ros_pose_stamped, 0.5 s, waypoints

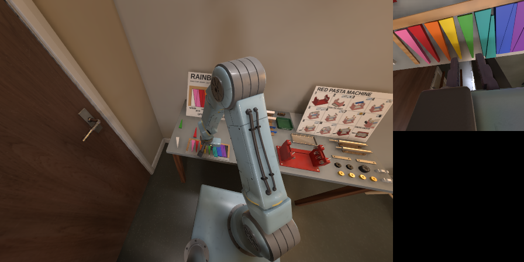R 397 231 52, 0 0 -100, 6 -100 0, 29. Camera 12 200 724, 58 13 -80, 21 -98 0
pose: {position: {x: 0.3965, y: 0.2309, z: 0.0519}, orientation: {x: -1.000, y: -0.031, z: -0.002, w: 0.000}}
gripper: {position: 0.0295}

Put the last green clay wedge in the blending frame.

pose: {position: {x: 0.5022, y: 0.3963, z: 0.0436}, orientation: {x: -1.000, y: -0.027, z: -0.002, w: 0.000}}
